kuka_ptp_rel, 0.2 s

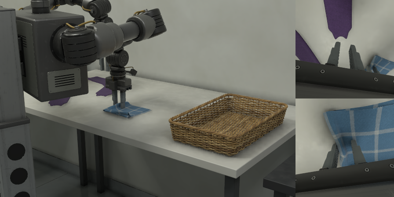R joints 96 -16 -110 92 -68 5 -2, 401 91 18, 0 0 -100, 34 -94 0, 30. L joints 119 44 -122 120 -71 13 9, 458 313 133, 0 0 -100, 44 -90 0, 22. Torso joints 672. Base. Camera -506 -1505 590, 53 80 -29, 83 -56 -2

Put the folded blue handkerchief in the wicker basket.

R: PTP_REL {A1 0.24, A2 -0.46, A3 0.00, A4 0.76, A5 -0.66, A6 -0.27, A7 1.13}
L: PTP_REL {A1 0.02, A2 0.06, A3 -0.01, A4 0.04, A5 0.00, A6 -0.01, A7 -0.02}
